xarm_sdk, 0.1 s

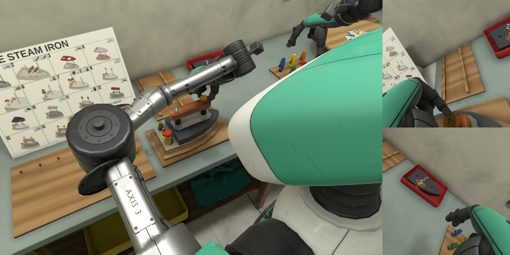R 381 -419 242, 1 0 -100, 98 -20 1, 96, tips 15 -12 123, 24 106 124, 6 106 125, -10 40 66, -21 39 59. L 500 -137 150, 5 1 -100, -99 -10 -5, 8, tips 17 -31 124, 16 -63 125, 7 -44 63, -10 -41 57, -21 -40 52. Base. Camera 73 240 655, 53 -40 -75, -63 -78 -2
right.set_servo_cartesian([380.6, -419.2, 242.0, 179.6, 0.2, 78.2])
right.set_gripper_position(850)
right.move_thumb(14.8, -12.3, 122.6)
right.move_index(23.8, 106.1, 124.1)
right.move_middle(6.0, 106.4, 125.4)
right.move_ring(-9.7, 39.9, 65.9)
right.move_little(-21.1, 38.7, 59.4)
left.set_servo_cartesian([499.9, -137.2, 149.8, -177.0, 0.1, -84.3])
left.set_gripper_position(71)
left.move_thumb(17.4, -30.8, 124.0)
left.move_index(15.9, -63.5, 124.8)
left.move_middle(6.9, -44.1, 63.2)
left.move_ring(-9.7, -41.1, 57.1)
left.move_little(-21.4, -40.5, 51.8)
base.move(0.0, 0.0, 0.0)

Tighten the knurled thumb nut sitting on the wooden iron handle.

right.set_servo_cartesian([380.8, -419.1, 242.1, 179.6, 0.2, 78.2])
right.move_thumb(15.4, -13.0, 122.8)
right.move_middle(6.0, 106.6, 125.4)
right.move_ring(-9.8, 39.9, 65.8)
right.move_little(-20.9, 38.6, 59.3)
left.set_servo_cartesian([500.1, -137.5, 150.4, -177.2, -0.4, -90.8])
left.set_gripper_position(0)
left.move_thumb(17.9, -59.3, 112.6)
left.move_index(20.1, -36.4, 113.5)
left.move_middle(6.9, -44.8, 62.7)
left.move_ring(-9.7, -41.0, 57.2)
left.move_little(-21.0, -40.4, 51.6)
base.move(0.0, 0.1, 0.0)
